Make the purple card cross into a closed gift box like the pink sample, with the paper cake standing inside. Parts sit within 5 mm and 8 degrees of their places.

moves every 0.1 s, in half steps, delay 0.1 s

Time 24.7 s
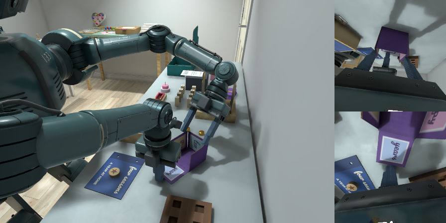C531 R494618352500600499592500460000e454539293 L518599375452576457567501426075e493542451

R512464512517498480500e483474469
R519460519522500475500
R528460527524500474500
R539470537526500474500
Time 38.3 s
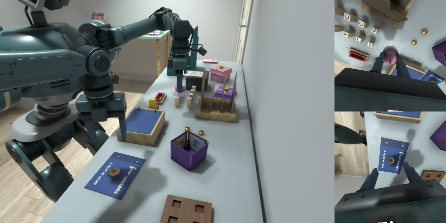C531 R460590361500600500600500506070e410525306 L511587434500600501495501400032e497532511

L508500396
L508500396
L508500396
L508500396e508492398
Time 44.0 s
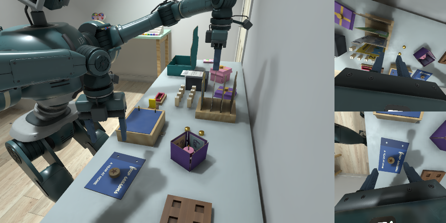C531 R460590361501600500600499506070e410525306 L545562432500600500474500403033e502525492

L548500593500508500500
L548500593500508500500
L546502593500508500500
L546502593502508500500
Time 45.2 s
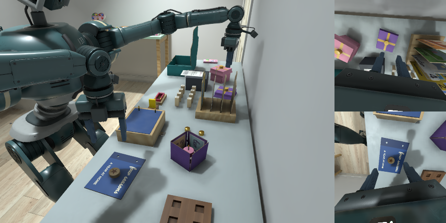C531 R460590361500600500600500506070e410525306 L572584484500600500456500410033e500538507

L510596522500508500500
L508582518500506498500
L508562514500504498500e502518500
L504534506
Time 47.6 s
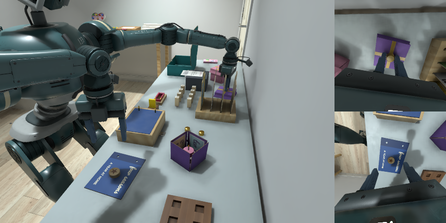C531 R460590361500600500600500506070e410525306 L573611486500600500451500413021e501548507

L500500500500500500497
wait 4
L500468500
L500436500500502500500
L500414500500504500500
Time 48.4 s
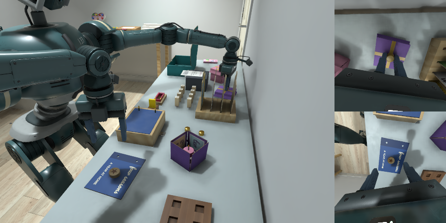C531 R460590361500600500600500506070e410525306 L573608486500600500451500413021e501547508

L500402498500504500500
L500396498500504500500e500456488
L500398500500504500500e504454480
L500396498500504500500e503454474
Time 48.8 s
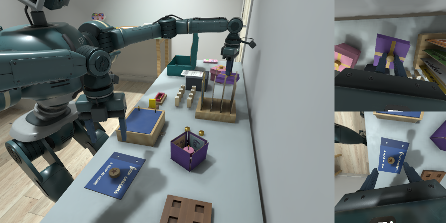C531 R460590361500600500600500506070e410525306 L573587486500600500449500414021e501539507

L498400492500504502500
L488406476500504502500
L479418458500506500500
L469440437500506500500
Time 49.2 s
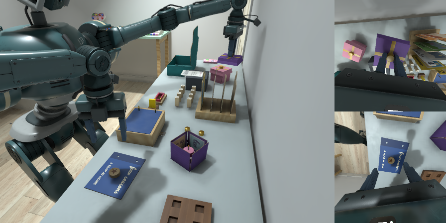C531 R460590361500600500600500506070e410525306 L572565484500600499446499416021e501529500

L460464419502504500500
L456484409500504500500e494486504
L456496407500504500500
L454500407500504500500
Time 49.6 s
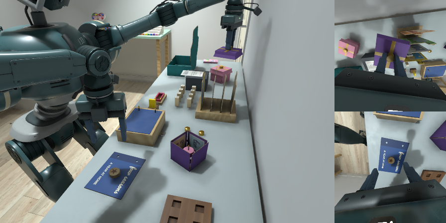C531 R460590361500600500600500506070e410525306 L563555467500600500443500418021e500525500

L454502407498504502500
L454500405498504502500
L454500405500504500500e505488468
L454500407500504500500
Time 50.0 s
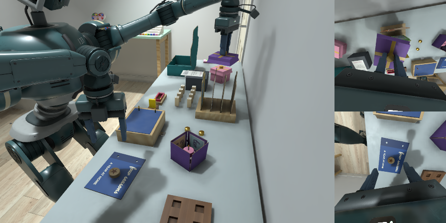C531 R460590361500600500600500506070e410525306 L553555446500600500440500420021e501524496

L454498409498504500500
L454500407498504500500
L454500407500504500500e503488446
L454500405500506502500e501486436
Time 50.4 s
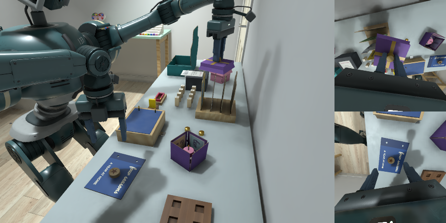C531 R460590361500600500600500506070e410525306 L542555426501600500438500422021e502522487

L456498409e499490436
L454500407498504500500e497492434
L454500407500504500500e491492432
L452500407500504500500e490494426
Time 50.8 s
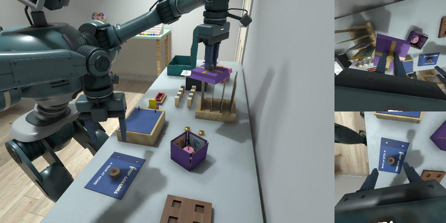C531 R460590361500600500600500506070e410525306 L532556405500600500435500424021e502519472

L454502407498504500500e486496424
L456510409498504500500e484502424
L458526415500506500500e483510428
L465552431500506500500e491522446
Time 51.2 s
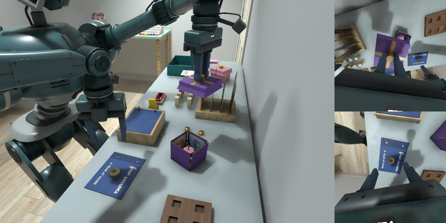C531 R460590361500600500600500506070e410525306 L521557385500600500433500426021e499519455

L475578449500504500500e501536464
L487594472500504500500e508540490
L494596490498506498500
L500582500
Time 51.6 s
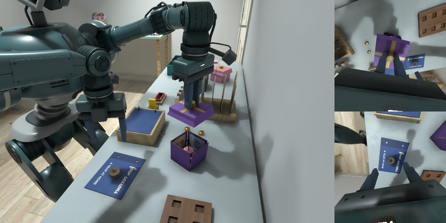C531 R460590361500600500600500506070e410525306 L515573373500600500430500429021e498526446

L500562500500502500500
L500534500
L500510500
hold
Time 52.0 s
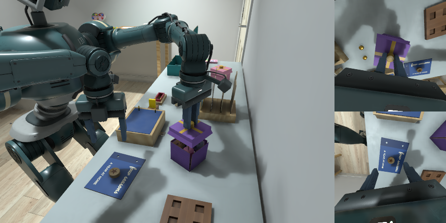C531 R460590361500600500600500506070e410525306 L515586372500600500429500430021e501532447

hold
L500518500
L500536500
L500538500
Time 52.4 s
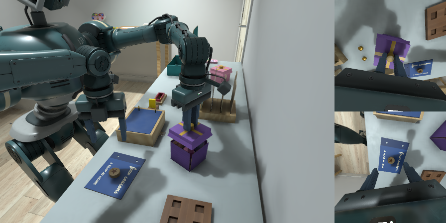C531 R460590361500600500600500506070e410525306 L515589373500600500429500430021e501533447

L500528498
L498524500
L498524500
L500524500e500502500
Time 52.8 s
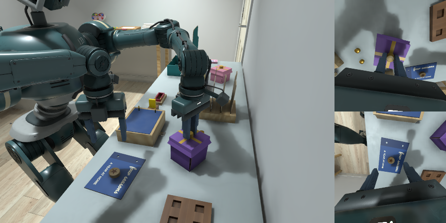C531 R460590361500600500600500506070e410525306 L515596373500600500429500430021e502537447

L498524500e500504500
L498514500
hold
hold
L500502502500500500513
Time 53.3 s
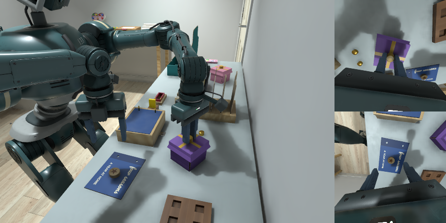C531 R460590361500600500600500506070e410525306 L515599372500600500429500430021e502538447

L500496502500500500540
L500478500500502500540
L500456502500502500540
L504438510500500500540
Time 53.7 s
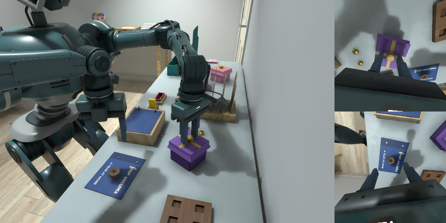C531 R460590361500600500600500506070e410525306 L515597373500600500428500430042e502537447

L508430520500500500539
L511430532
L513438540e501462538
L513450536e501468530
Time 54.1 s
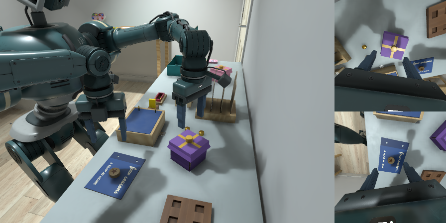C531 R460590361500600500600500506070e410525306 L516583377501600500428500431078e502531452

L509464528
L506482514
hold
hold
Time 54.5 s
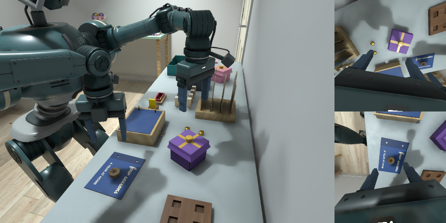C531 R460590361500600500600500506070e410525306 L518575383501600499428500431090e502526457

hold
hold
hold
hold
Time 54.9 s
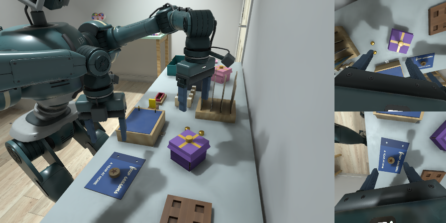C531 R460590361500600500600500506070e410525306 L518575383501600500428500431090e502526457

hold
hold
hold
hold
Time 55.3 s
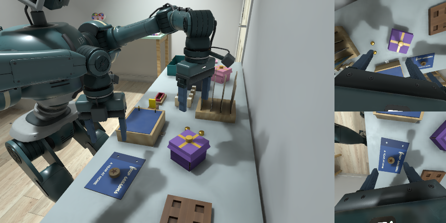C531 R460590361500600500600500506070e410525306 L518575383501600500428500431090e502526457

done
